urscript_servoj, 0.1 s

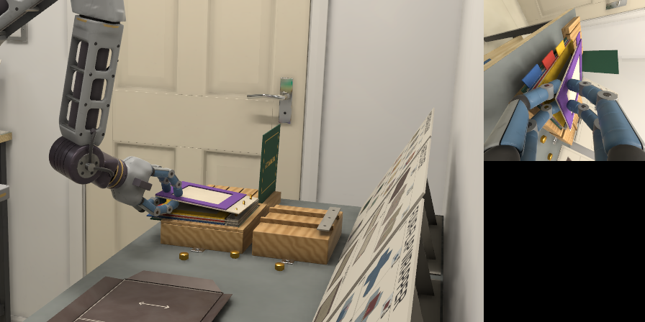R joints 85 47 143 -56 -70 -7, 490 -410 915, 81 -39 -42, 37 -22 90, 5, tips 18 -10 146, 18 11 147, -18 11 146, -18 -10 147. Torso joints 461. Camera -889 -939 1304, 94 26 -21, 27 -96 4
servoj([1.4822, 0.8246, 2.4920, -0.9704, -1.2267, -0.1214])
rq_move(245)
set_thumb([0.018, -0.010, 0.146])
set_index([0.018, 0.011, 0.147])
set_middle([-0.018, 0.011, 0.146])
set_ring([-0.018, -0.010, 0.147])
set_torso([0.461])

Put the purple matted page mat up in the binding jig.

servoj([1.5193, 0.7660, 2.4842, -1.0366, -1.1018, -0.0989])
rq_move(226)
set_thumb([0.018, -0.015, 0.146])
set_index([0.018, 0.016, 0.146])
set_middle([-0.018, 0.016, 0.146])
set_ring([-0.018, -0.016, 0.146])
